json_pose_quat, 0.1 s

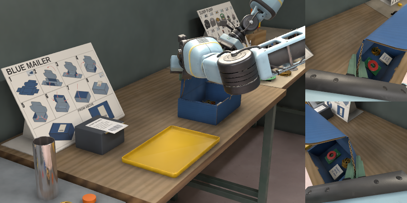R 579 -70 943, 44 61 -66, 83 -55 5, 2. L 579 183 942, 47 -58 -66, -81 -59 -5, 2. Base. Camera -187 1601 1436, 50 -79 -34, -85 -53 0
{"right": {"position": [0.579, -0.070, 0.943], "rotation": [0.176, -0.797, -0.441, -0.374], "gripper": 0.002}, "left": {"position": [0.579, 0.183, 0.942], "rotation": [0.163, 0.808, -0.423, 0.376], "gripper": 0.002}, "base": [0.000, 0.000, 0.000]}

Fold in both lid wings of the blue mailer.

{"right": {"position": [0.579, -0.068, 0.941], "rotation": [0.161, -0.813, -0.409, -0.381], "gripper": 0.000}, "left": {"position": [0.578, 0.180, 0.942], "rotation": [0.151, 0.822, -0.391, 0.385], "gripper": 0.000}}
